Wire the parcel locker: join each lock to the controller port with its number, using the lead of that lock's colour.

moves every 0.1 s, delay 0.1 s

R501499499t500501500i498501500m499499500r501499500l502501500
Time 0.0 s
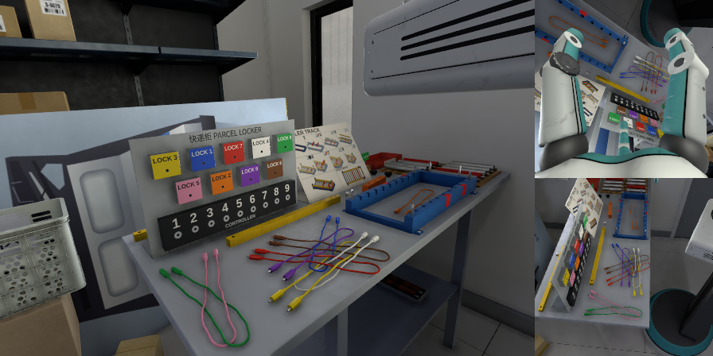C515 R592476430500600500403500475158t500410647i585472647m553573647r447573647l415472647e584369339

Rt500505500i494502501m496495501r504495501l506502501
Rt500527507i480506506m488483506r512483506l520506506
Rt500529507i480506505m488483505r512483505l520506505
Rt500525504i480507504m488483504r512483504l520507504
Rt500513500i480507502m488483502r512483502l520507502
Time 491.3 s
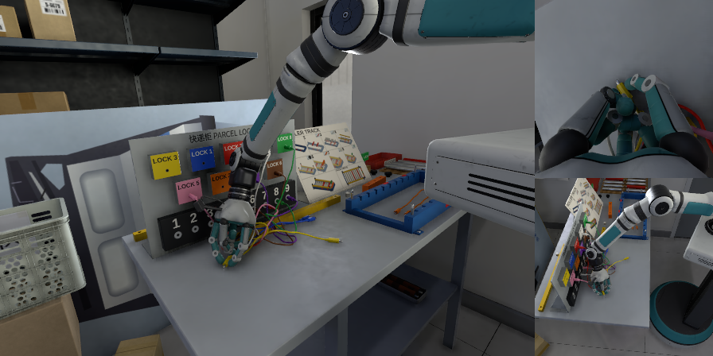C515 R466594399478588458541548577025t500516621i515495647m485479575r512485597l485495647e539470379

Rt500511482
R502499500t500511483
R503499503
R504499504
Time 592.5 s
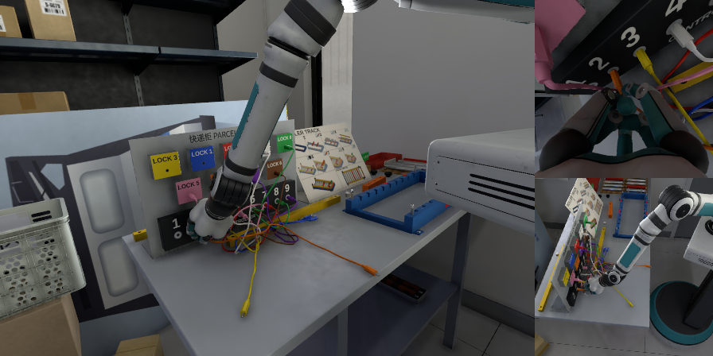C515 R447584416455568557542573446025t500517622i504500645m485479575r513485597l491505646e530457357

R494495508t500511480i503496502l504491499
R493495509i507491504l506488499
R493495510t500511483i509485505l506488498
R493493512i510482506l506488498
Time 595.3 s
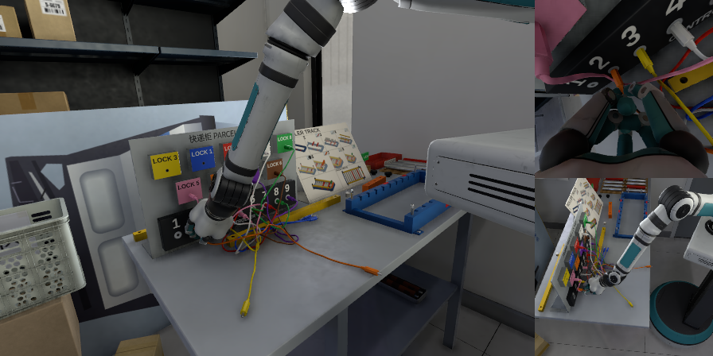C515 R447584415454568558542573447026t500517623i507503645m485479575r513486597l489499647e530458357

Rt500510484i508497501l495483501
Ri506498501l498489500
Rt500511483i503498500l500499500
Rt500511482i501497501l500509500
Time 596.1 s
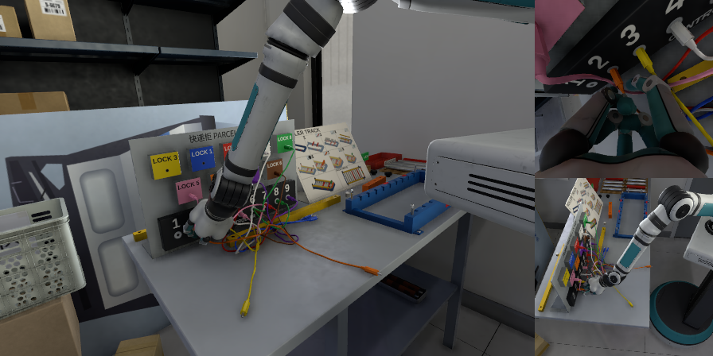C515 R447584415455568557542573447025t500517621i516497647m485479575r513485597l486492647e530458357

Ri500499500l499501499
hold
R503498498t500511482
R508490491t500511481
R514481483t500511480
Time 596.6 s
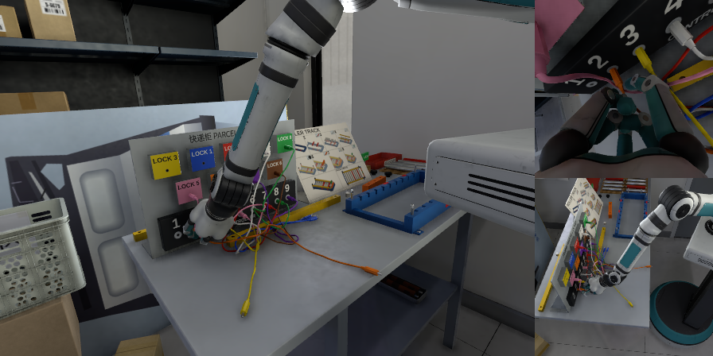C515 R448584415455568557542573447025t500516623i515495647m485479575r513485597l485495646e530457357

R520475477500496497500
R524473473500491493500t500511483
R524474473500484489500
R523476475500478486500
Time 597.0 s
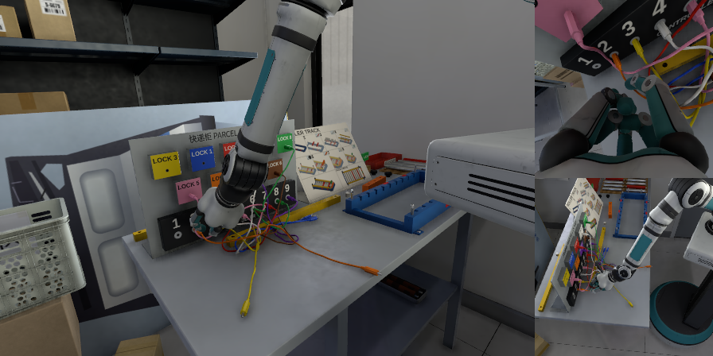C515 R457573404454571553552570452025t500517622i515495647m485479575r513485597l485495646e535444352

R523479478500476486500t500511482
R523482480500475486500t500511481
R523484484501475486500t500511480
R524484487501475487500
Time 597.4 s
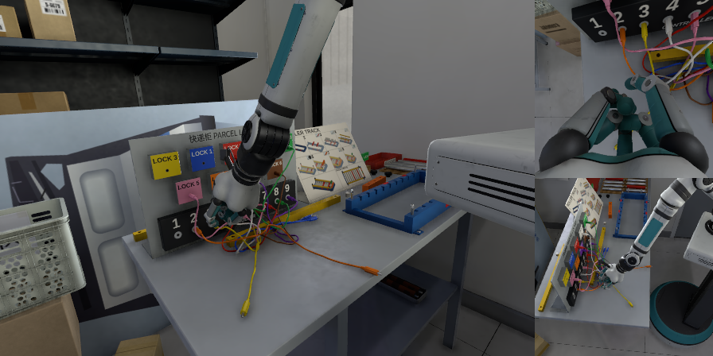C515 R468564394454581536582555481025t500517621i515495647m485479575r513485597l485495646e548427350

R526486492501474488500t500511483
R528489497501474488500
R530493503501474488500
R531495508501473488500t500511482
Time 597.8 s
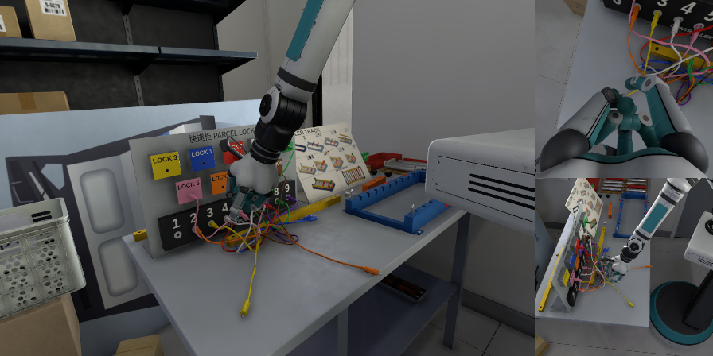C515 R478559392457588522590541513025t500517622i515495647m485479575r513485597l485495646e556421351

R531498512500472489500t500511481
R530500513500472490500t500511480
R528501510500472490500
R528500506499471490500t500511483
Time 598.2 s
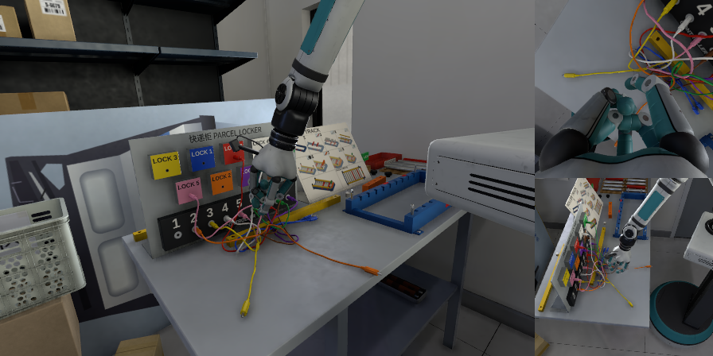C515 R491559397466594507582526551025t500517621i515495647m485479575r513485597l485495646e562419356

R527500504498471491500
R526501502497472492500
R526502500497472493500t500511482
R525501499496471493500t500511481
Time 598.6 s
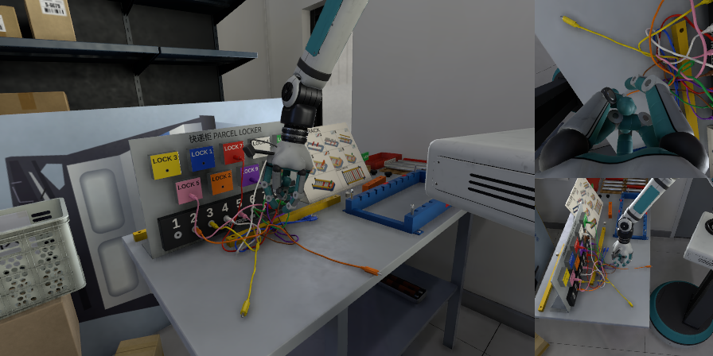C515 R503560399479597492555519581025t500517622i515495647m485479575r513485597l485495646e565420361

R525501497495471493500t500511480
R525502496494472494500
R525503494492472494500t500511483
R524503494492472494500
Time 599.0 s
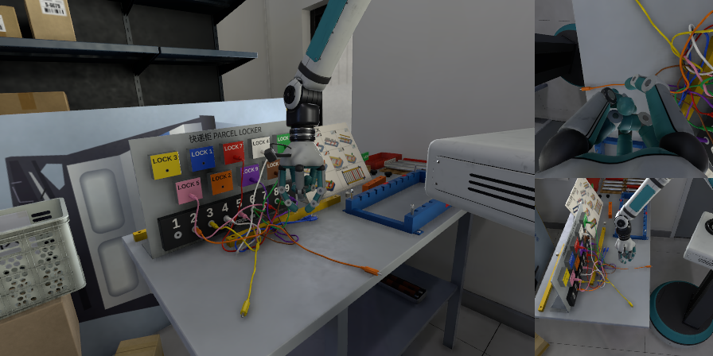C515 R514561398496597478517522596025t500517621i515495647m485479575r513485597l485495646e565422365

R525504494491472494500
R525505493489473494500t500511482
R526507492487474494500t500511481
R526510493486474495500t500511480
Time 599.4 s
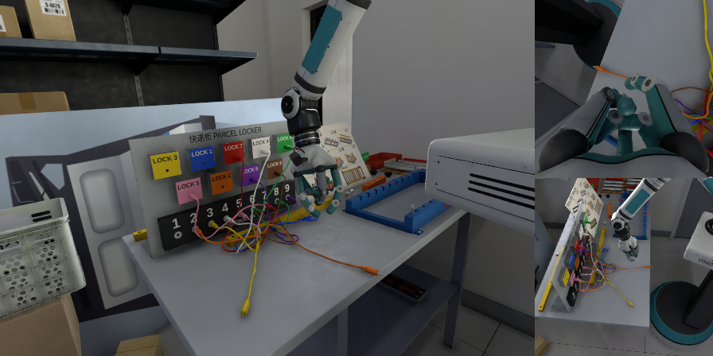C515 R526563395517593466479537591025t500516623i515495647m485479575r513485597l485495646e562427369

R524516493485475495500
R521522494484476494500t500511483
R515528494485478494500
R509530494486480495500
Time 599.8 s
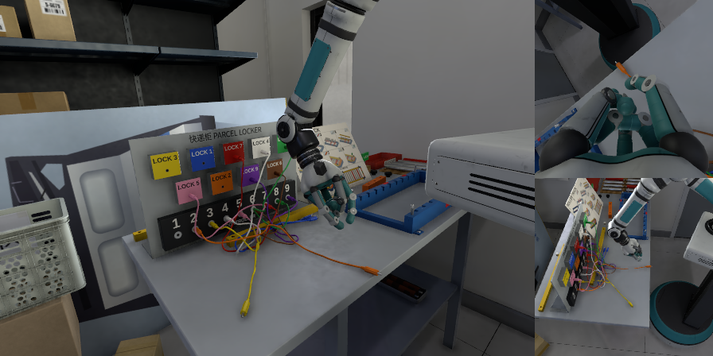C515 R536571393540581456454559566025t500517621i515495647m485479575r513485597l485495646e556437376

R507527494489486496500t500511482
R506522495494492498500t500511481
R504512497498496499500t500511480
R502503498
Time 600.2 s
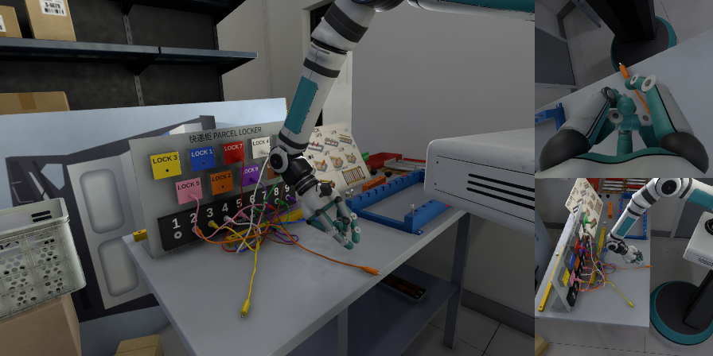C515 R539583391552572454446570548025t500517621i515495647m485479575r513485597l485495646e548452380

Rt500511483
R501499499500500501500
hold
Rt500511482
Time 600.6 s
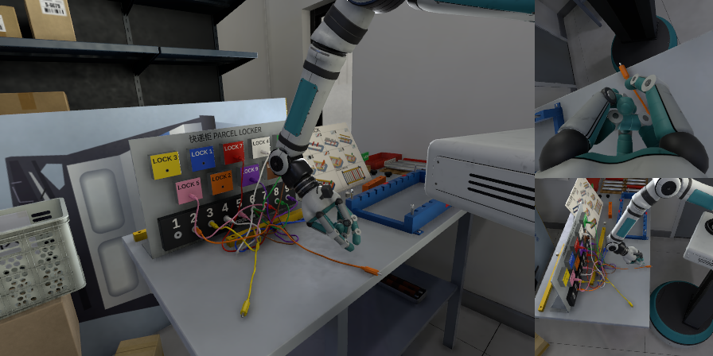C515 R539583390553572454446570547025t500517622i515495647m485479575r513485597l485495646e547453380

R502500498t500511481
R508506492498500498500t500511480
R515514486496501496500
R517520483496501496500t500511483
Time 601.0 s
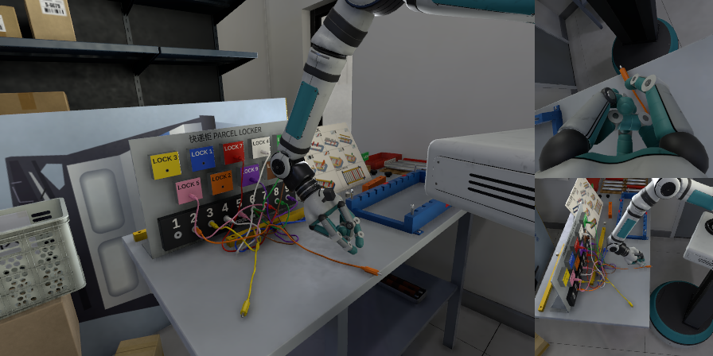C515 R541585388554570453448572546025t500517621i515495647m485479575r513485597l485495646e547454381

R516521484497500497500
R512518489499500498500
R507514494t500511482
R503507497500500500500t500511481
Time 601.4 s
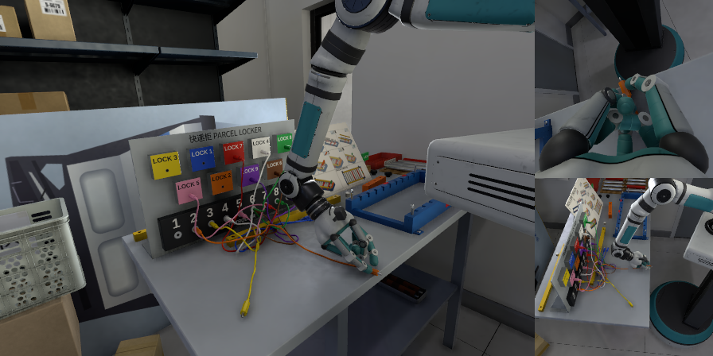C515 R547594383557566450451576544025t500517622i515495647m485479575r513485597l485495646e545461382

Rt500511480
hold
Rt500511483
Rt500511483i492502499l508503499
